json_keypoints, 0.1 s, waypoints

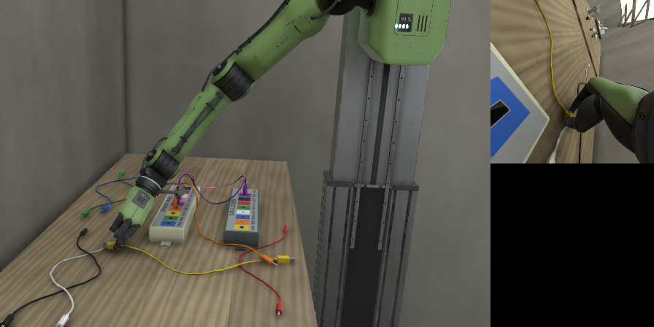R 215 -662 21, 4 -54 -84, 100 7 0, 2, tips 15 34 124, 16 59 125, 7 44 66, -10 41 58. Base. Camera 1304 -324 543, -96 -3 -27, -5 100 4
{"arm": {"points": [209.9, -597.4, 121.7, 203.4, -663.0, 20.7, 225.6, -661.5, 20.8], "thumb": [15.2, 34.4, 123.8], "index": [15.7, 59.1, 125.0], "middle": [6.8, 44.3, 66.0], "ring": [-10.0, 41.4, 58.3]}, "base": [0.0, 0.0, 0.000]}

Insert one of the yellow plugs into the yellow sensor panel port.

{"arm": {"points": [206.0, -597.2, 128.8, 202.7, -663.5, 28.3, 222.6, -661.4, 28.3], "thumb": [19.2, 62.7, 111.4], "index": [21.7, 31.0, 111.3], "middle": [6.8, 44.2, 63.9], "ring": [-9.9, 40.9, 58.6]}, "base": [0.0, 0.0, -0.001]}
